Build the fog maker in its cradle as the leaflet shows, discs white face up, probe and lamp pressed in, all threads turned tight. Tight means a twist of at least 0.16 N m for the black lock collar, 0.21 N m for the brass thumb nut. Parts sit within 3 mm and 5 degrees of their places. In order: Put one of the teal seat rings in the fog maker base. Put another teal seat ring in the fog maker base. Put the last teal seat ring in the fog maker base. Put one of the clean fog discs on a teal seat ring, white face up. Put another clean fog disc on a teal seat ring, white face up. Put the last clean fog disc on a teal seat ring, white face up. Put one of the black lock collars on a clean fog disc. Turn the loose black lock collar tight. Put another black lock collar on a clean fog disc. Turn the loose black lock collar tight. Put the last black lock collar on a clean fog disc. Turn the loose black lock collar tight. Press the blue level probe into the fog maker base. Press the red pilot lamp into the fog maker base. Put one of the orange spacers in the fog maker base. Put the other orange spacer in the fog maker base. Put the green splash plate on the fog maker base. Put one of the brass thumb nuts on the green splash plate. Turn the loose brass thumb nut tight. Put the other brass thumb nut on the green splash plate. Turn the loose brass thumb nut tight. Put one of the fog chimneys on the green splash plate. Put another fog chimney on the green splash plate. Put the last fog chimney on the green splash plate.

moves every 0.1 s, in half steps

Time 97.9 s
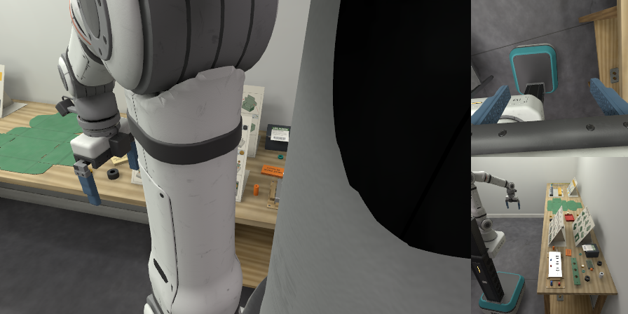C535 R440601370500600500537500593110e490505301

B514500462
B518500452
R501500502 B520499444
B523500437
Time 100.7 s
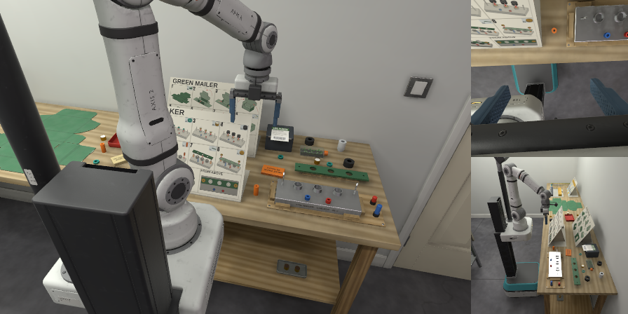C535 R515601441500600501599500484110e460505379

R510504506 B509487478
B505487483
R491496496 B502486490
hold
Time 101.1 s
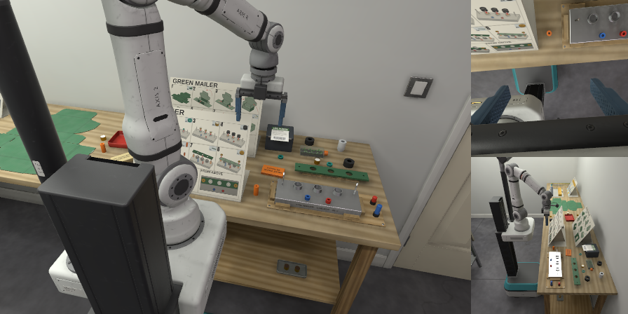C535 R520601442500600500598500480110e460505381

hold
hold
hold
hold
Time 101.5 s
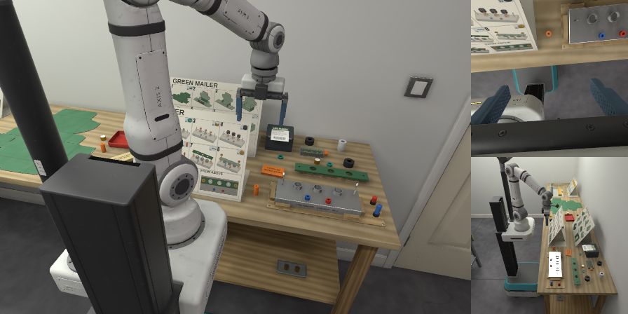C535 R520601443500600500598500480110e460505381

hold
hold
R491494507500500500460 B500500500
R479488514500500500460
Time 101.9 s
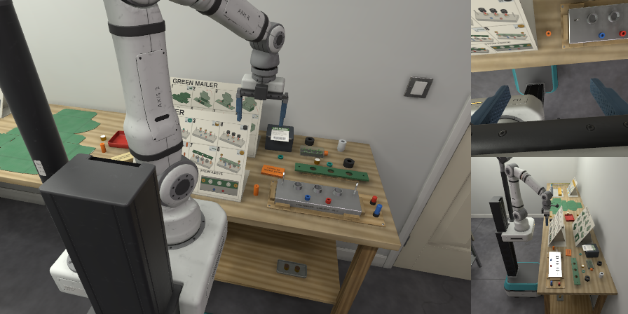C535 R520601443500600500598500480110e460505381

R454496534500500500460
R429512550500500500460
R413526558498500501460
R404534559498500501460
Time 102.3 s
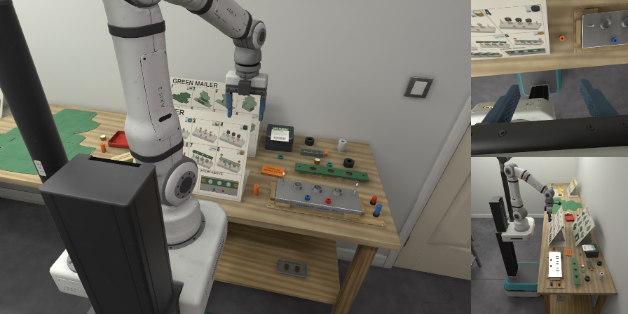C535 R507602451501600500598499480078e461505380

R400538556501500502466
R397538553501500502500
R395538547
R391538542
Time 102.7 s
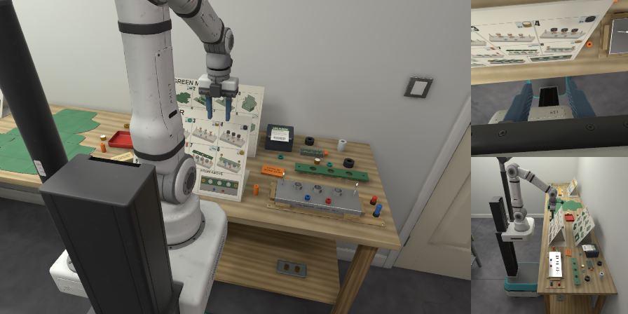C535 R490608461500600499598499479046e464505385

R390538536
R388536530
R386536524501502502500
R383536521
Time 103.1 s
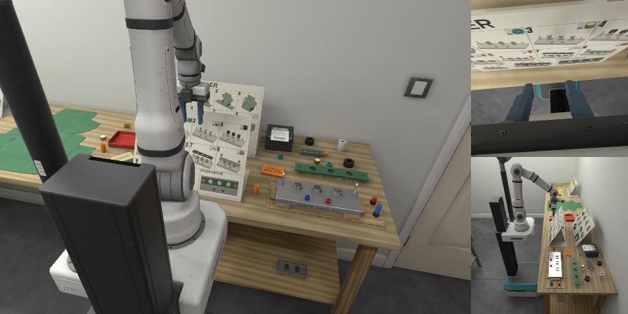C535 R465617468500600499598499479044e464505392

R383536521
R385536521
R385536521
R385538521501502502500
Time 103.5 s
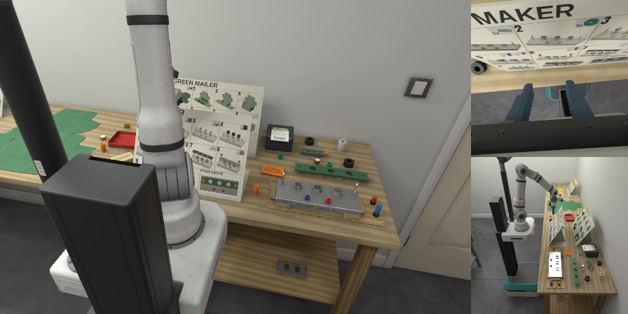C535 R442624472500600499598499479044e459507403

R385540521
R386540524
R387540526
R388542530
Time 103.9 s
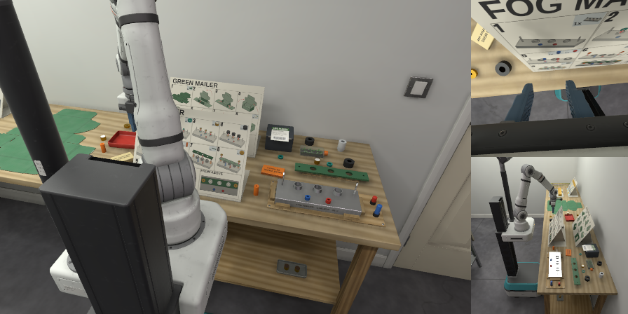C535 R419632476500600499597499478044e449511415

R391544533
R392544535
R392546537
R393546541502500501500
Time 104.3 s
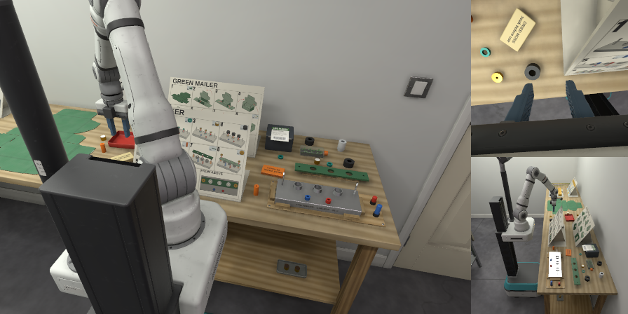C535 R397640483500600498597500478044e436519427

R396548544
R399550546502498501500
R401554545
R405558546502498499500
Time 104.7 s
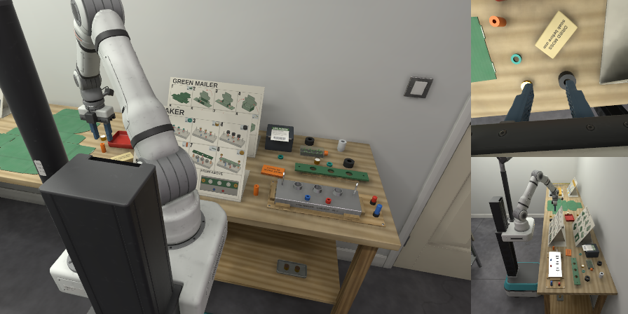C535 R377650492500600499598500478044e421531437

R418560540
R437560533501498502500
R462548521
R483534513501498502500
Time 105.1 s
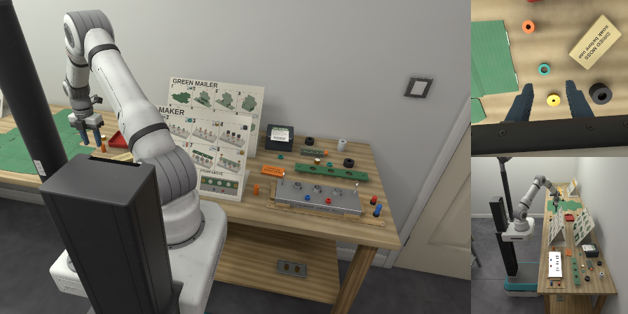C535 R363662498500600499598499480044e411544445

R495518506
hold
hold
hold
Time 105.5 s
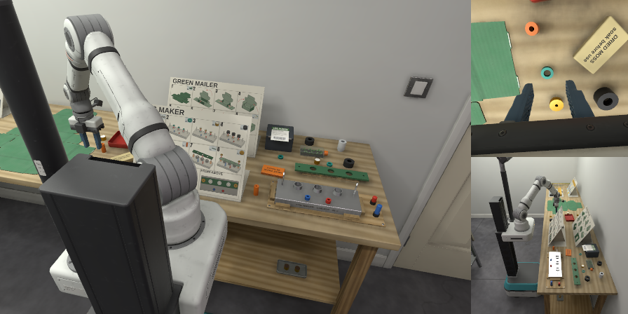C535 R363664499500600500598500480044e411546446

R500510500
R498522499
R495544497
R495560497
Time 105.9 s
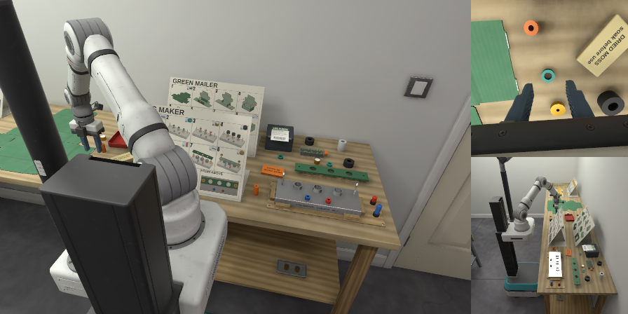C535 R362668499500600500598500480044e409549447

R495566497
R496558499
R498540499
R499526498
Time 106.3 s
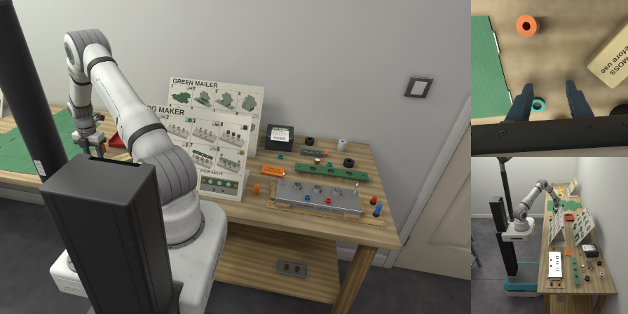C535 R362680498500600499598500480044e406556450

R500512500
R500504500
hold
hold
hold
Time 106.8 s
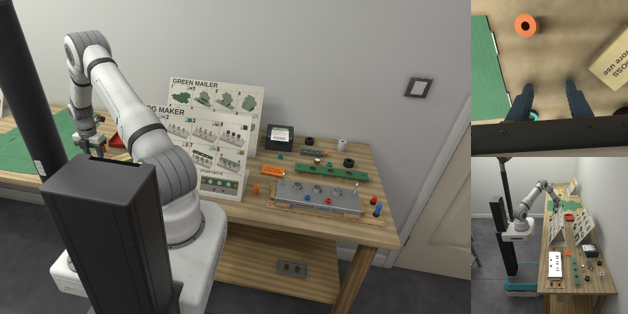C535 R361681498500600500598500480044e406557450

R500490500
R500478500
R497470497
R493470491
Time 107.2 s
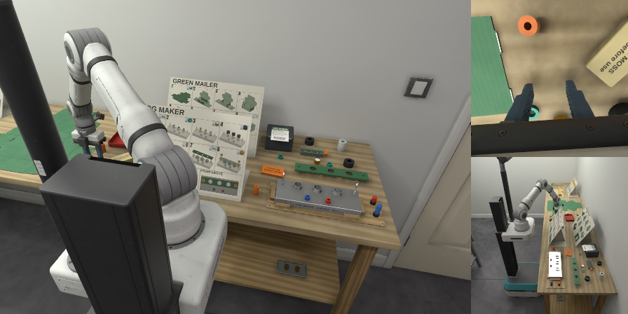C535 R361679498500600500598500480044e406554449

R477470479
R465470466
R457472460
R460474464
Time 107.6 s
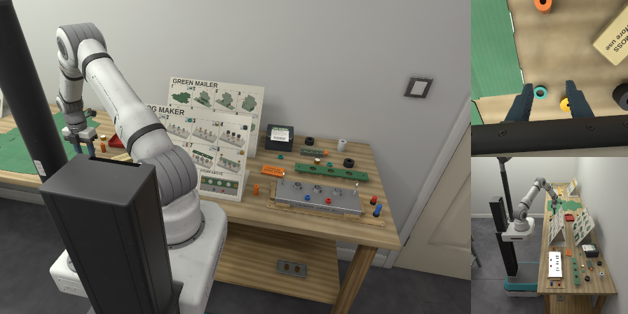C535 R357673493500600500598500480044e404551444

R469482473
R480492483
R491498492
hold
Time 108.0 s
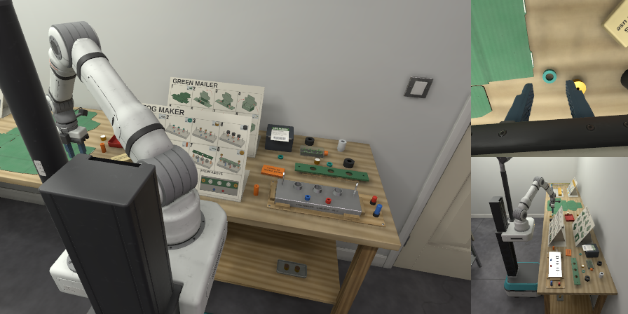C535 R351670489500600500598500480044e403550442

hold
R500512500
R499526498
R499544498
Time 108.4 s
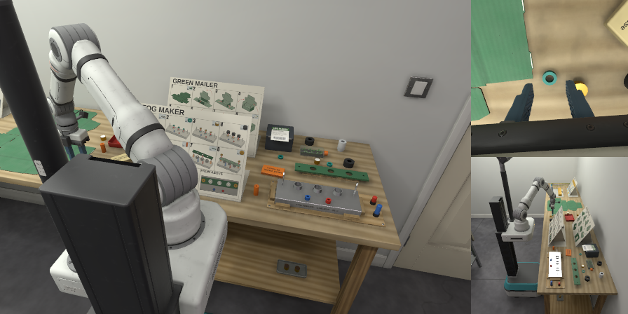C535 R351673488500600500598500480044e402551442

R499550498
R500544500
R500530500
R500514500
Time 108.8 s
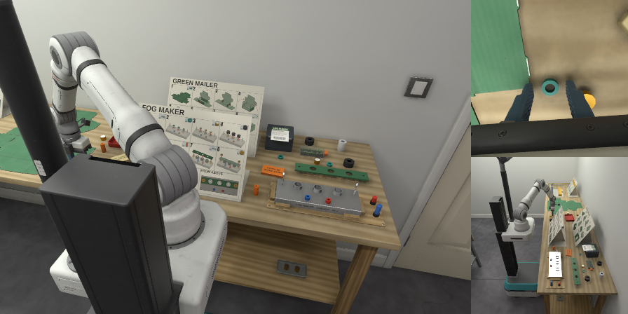C535 R351681488500600500598500480044e400556444

hold
hold
hold
R500500500502500499460
R500500500502500499460
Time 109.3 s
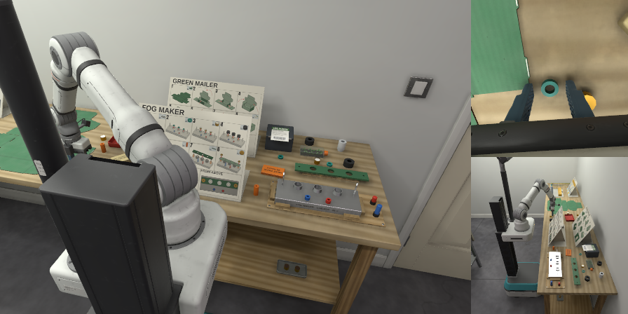C535 R351681488500600500598500480044e399557444

R500500500500500500460
R500498500500500500461
hold
hold
